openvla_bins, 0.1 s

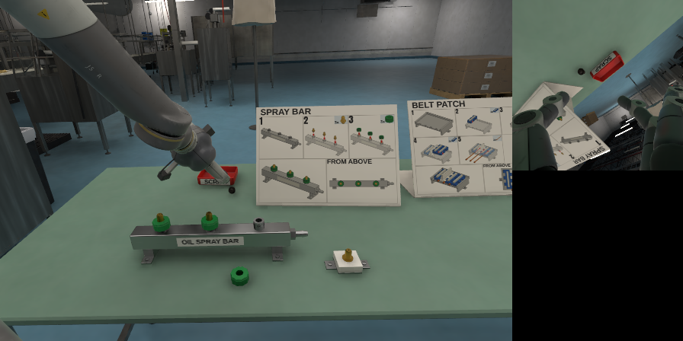R -130 -22 790, 15 24 96, -68 -68 27, 86, tips 0 -63 176, 30 120 161, 0 46 176, -30 125 157. Base. Camera 458, -4 -91 -42

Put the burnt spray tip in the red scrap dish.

129 131 134 117 122 117 112 128 130 128 128 128 128 128 125 124 128 128 128 128 128 128
